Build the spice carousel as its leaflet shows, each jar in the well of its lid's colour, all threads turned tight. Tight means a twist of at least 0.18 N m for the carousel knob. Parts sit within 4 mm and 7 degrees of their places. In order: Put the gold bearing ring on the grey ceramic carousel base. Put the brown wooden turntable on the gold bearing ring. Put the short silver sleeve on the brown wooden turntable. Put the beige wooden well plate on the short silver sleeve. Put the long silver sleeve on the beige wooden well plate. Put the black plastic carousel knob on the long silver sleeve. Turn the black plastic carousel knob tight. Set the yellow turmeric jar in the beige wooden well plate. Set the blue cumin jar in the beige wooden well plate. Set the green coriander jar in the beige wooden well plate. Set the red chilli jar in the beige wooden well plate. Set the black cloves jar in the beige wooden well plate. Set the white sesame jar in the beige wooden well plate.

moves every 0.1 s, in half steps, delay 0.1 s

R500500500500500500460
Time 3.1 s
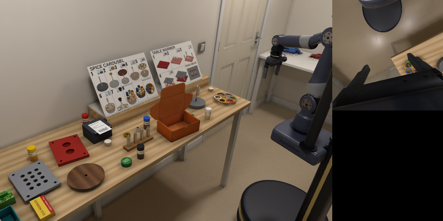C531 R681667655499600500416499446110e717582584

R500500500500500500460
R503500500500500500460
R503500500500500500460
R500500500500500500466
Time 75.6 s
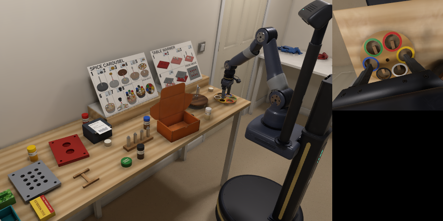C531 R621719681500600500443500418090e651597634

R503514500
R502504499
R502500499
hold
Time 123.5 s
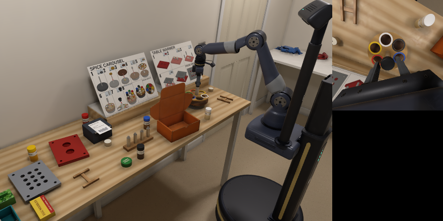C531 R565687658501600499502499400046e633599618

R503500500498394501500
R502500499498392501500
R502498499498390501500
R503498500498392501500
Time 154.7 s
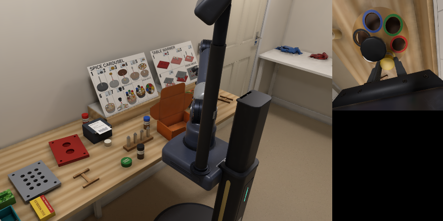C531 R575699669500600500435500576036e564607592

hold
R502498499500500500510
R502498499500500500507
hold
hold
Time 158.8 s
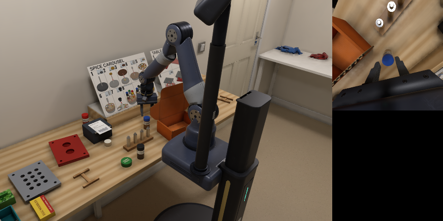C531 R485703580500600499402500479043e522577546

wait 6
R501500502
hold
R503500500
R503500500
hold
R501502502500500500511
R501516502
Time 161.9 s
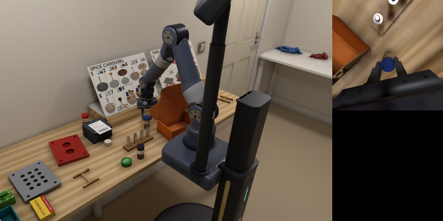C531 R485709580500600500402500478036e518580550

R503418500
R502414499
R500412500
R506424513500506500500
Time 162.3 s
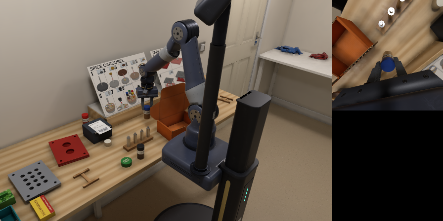C531 R485691580500600500402500478036e527573541

R514442538500514500500
R523462565500520500500
R531476590500526500500
R537488600502528499500
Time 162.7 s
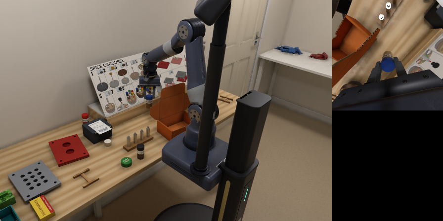C531 R488679591499600500401499490036e533571539

R537496603502528499500
R540498601502528499500
R547500600500528500500
R557500593500530500500
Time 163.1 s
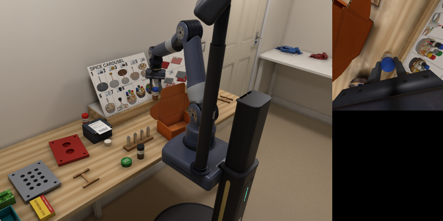C531 R496678613500600500401500511036e533575550

R568500587502530499500
R576498577502528499500
R583498568502528499500
R593498557502528499500
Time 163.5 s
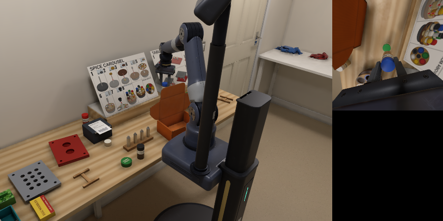C531 R512678632500600500406500533036e536580561

R598500545500528500500
R601500537500528500500
R606502533502528499500
R604510531502528499500
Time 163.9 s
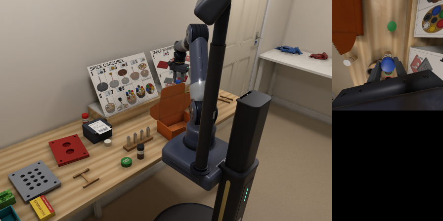C531 R530679642500600499414500551036e544582568

R600520529502528499500
R581532522500524500500
R553540515500520500500
R527534506502512499500
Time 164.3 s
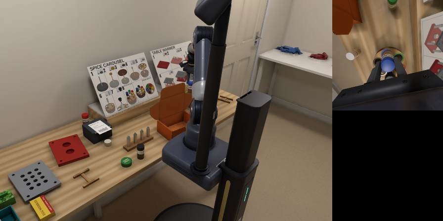C531 R553684649500600499427500568036e553586574

R508516501502506499500
hold
hold
hold
hold
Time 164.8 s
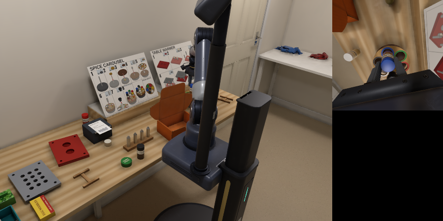C531 R555688649500600500430500572036e554588576

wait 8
R499504496
R498512494
R499514496
R500514497
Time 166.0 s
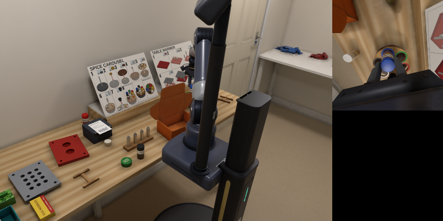C531 R554689649500600500430500572036e554588576

R500514497
R499518498
R499526498
R500530497
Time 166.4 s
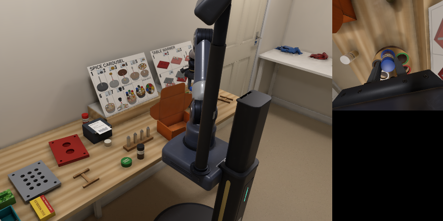C531 R554694649500600500430500572036e554589578

R502526499
R502520499
R500510500
hold
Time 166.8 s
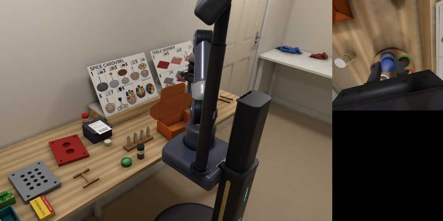C531 R554700649500600500430500572036e554592580

hold
R500498497
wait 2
R502500499500500500510
R502500499500500500507
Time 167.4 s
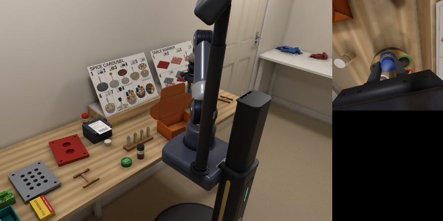C531 R554700649500600500430500572037e554592580

hold
R499498498
R499494498
R499476498
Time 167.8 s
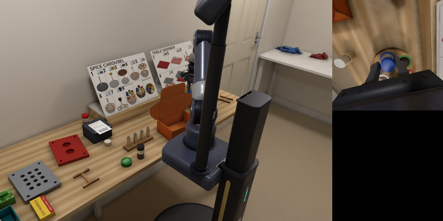C531 R554700649500600500430500572043e554592580

R499458498
R488458492500502500500
R473474484500506500500
R448492474500512500500
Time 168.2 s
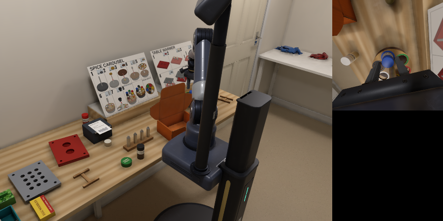C531 R553693648500600500431500572043e554589577

R429506464500518500500
R415514460500520500500
R412520457500520500500
R412524457500520500500
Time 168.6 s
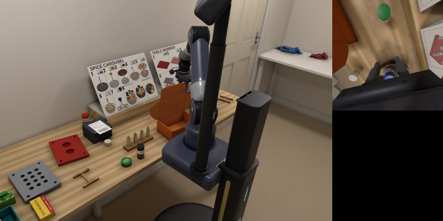C531 R539693641500600500440500580043e547586573

R415524457501520502500
R416526459501520502500
R418526458500520500500
R433522466498516501500
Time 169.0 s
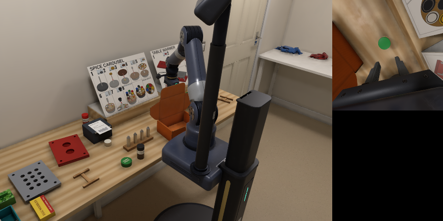C531 R517700631501600500455500589043e538585571

R452516476500512503500
R475508487
hold
R502498499500500500500
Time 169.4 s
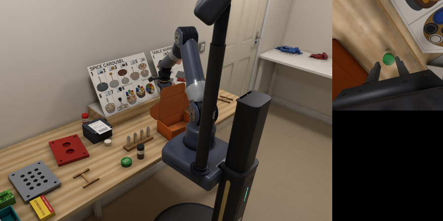C531 R508703626500600500461500592043e532586570

hold
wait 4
R500516503500500500510
R498532504500502500500
R500536503
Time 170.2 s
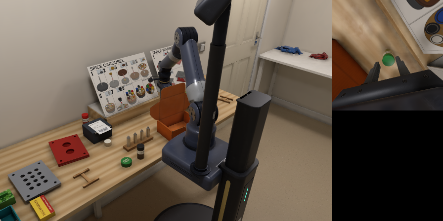C531 R508706627500600500462500592050e531587571

R500528500
R502516499
hold
R502500499
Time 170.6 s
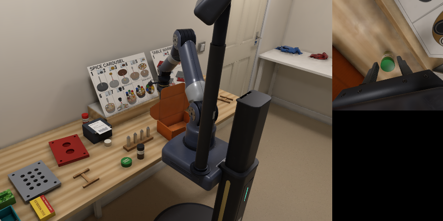C531 R508711627500600500462500593053e530590574

hold
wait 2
R502498499500500500471
hold
hold
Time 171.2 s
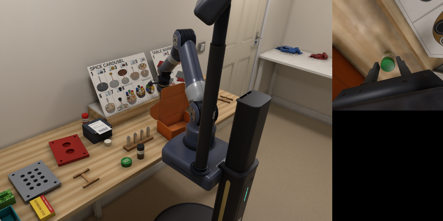C531 R508711627500600500462500593049e530590574

hold
hold
hold
R503486500
R507460505500504500500
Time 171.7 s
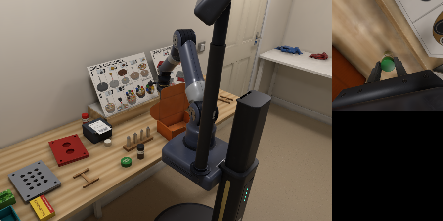C531 R508711627500600500462500593036e530590574

R522438516500512500500
R543428534500520500500
R561430548500526500500
R570436556500528500500
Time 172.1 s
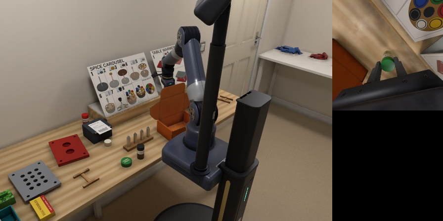C531 R513699631500600500470500596036e535586571

R575440559500528500500
R577446560502528499500
R578450562502528499500
R579452563500526500500
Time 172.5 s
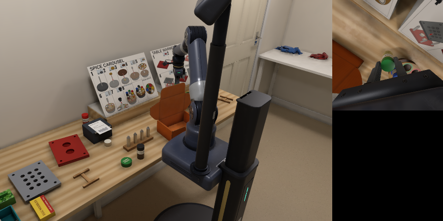C531 R531685646500600500494500600036e543586573

R577460560500526500500
R574466557502526499500
R558488545502522499500
R539516530502518499500
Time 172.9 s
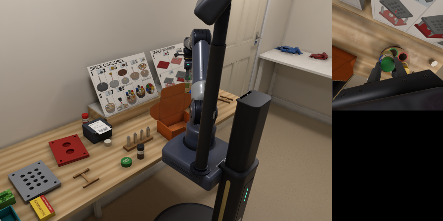C531 R547677660500600500514500599036e550591579

R519540515500516500500
R507554505500514500500
R502544499502510499500
R500520497
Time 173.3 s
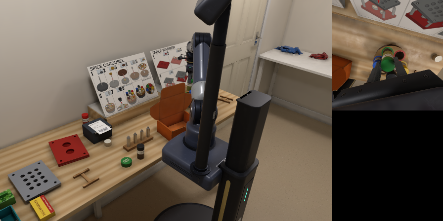C531 R551686663500600499525501597036e553596584

hold
hold
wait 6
R499506496
R498512494
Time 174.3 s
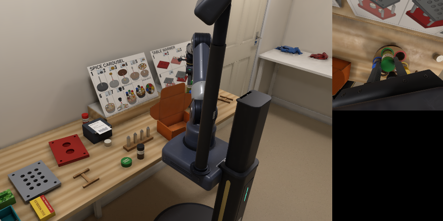C531 R551687663500600500526500597036e553597585

R499514496
R499512498
R500514500
R502518499
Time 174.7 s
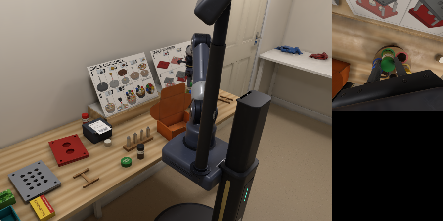C531 R551691663500600500526500596036e552597586

R500524497
R500530497
R500528497
R500520497
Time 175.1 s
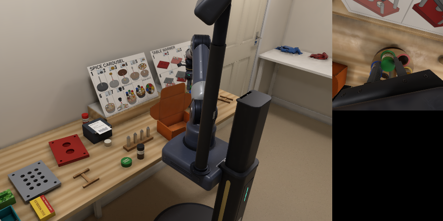C531 R551697663500600500526500596036e552600587

R500508497
hold
hold
R500500500500500500510
R500500500500500500507
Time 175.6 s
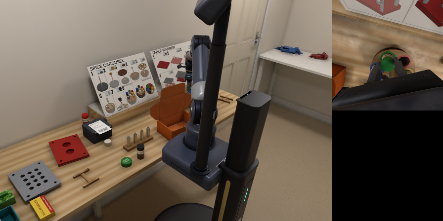C531 R551699662500600500526500596036e552600588

hold
R500498497
R500484497
R500458497
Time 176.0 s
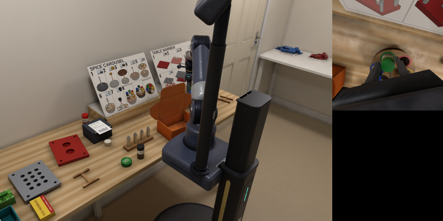C531 R551699663500600500526500596043e552601588

R489442491501498502500
R469442479500492500500
R446454465500486500500
R424470452500484500500
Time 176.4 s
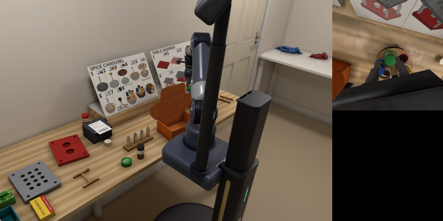C531 R549690661500600501525499597043e551595584

R412480444498482501500
R408486440498482501500
R406490438500482500500
R409494439500480500500
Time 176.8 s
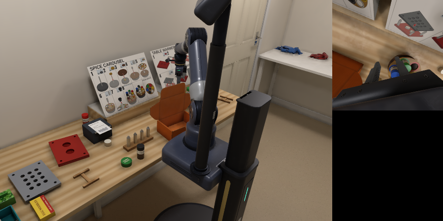C531 R529684649500600500510500599043e543587575

R409496439498480501500
R408494437498482501500
R408494437500482500500
R409494439500482500500
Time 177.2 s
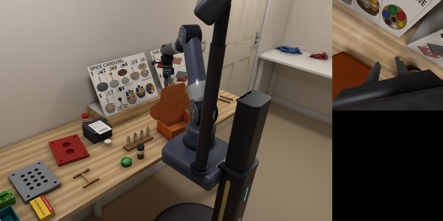C531 R509683635500600500496500600043e535583566

R411492437498482501500
R409492436498480501500
R409494436500480500500
R411494434501482502500
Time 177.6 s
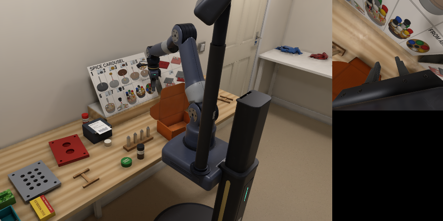C531 R491682623500600500483500599043e527581559

R412494436500482503500
R412494436498480501500
R411496434498480501500
R411498434498482501500
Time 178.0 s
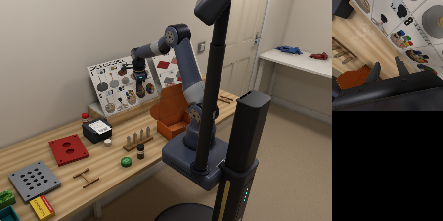C531 R469681607500600500467500594043e519581553

R411500434500482500500
R411500437500482500500
R411502437498482501500
R412504439498480501500
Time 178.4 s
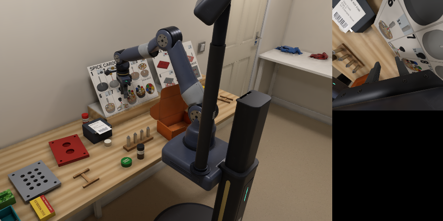C531 R448681592500600500454500589043e509584548

R409506439500480503500
R409508441500482503500
R406512447500482500500
R404518454500482500500
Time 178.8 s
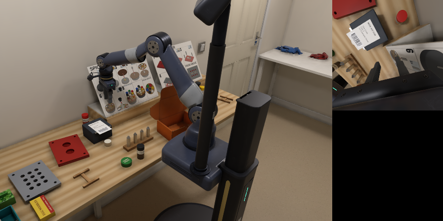C531 R431682580500600500443500582043e498590544

R403528468498480501500
R406536489498480501500
R418548519500482503500
R436558548500482503500
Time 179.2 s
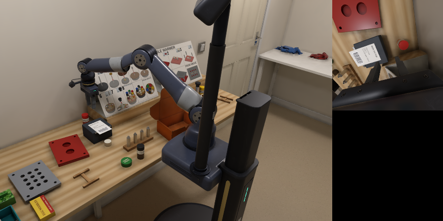C531 R406688571501600500430501572043e482606544

R458560558500484500500
R480554547500488500500
R494538529500492503500
R499514514
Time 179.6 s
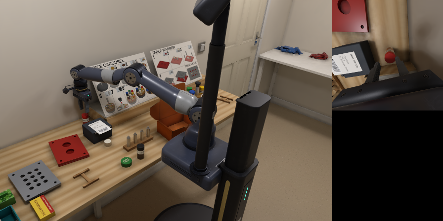C531 R396701581501600499422501563043e473630550

hold
R503498500
hold
hold
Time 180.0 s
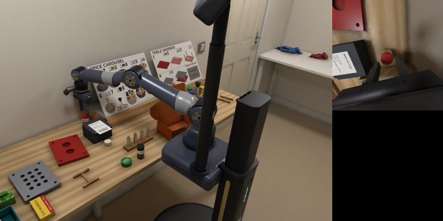C531 R395703583500600499421500562043e473632551

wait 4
R504498502
hold
R506496500
hold
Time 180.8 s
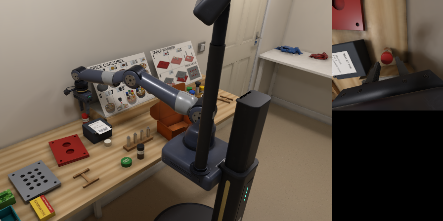C531 R395703583500600499421500562043e473632551

R503498500
R503502500500498500510
R504514499
R506526498502498499500
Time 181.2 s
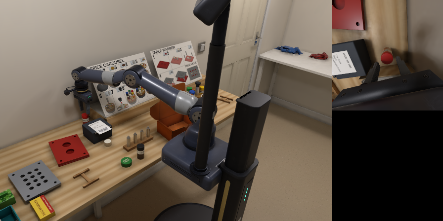C531 R396703583500600499421500561048e473631551

R504530499
R503528500
R503514500
hold
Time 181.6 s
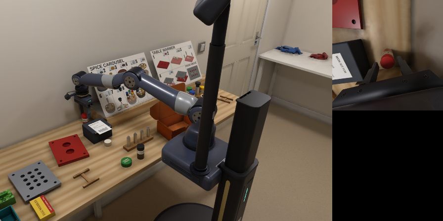C531 R396710583501600500420500561053e472634551

R503498500
hold
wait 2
R503498500500500500471
hold
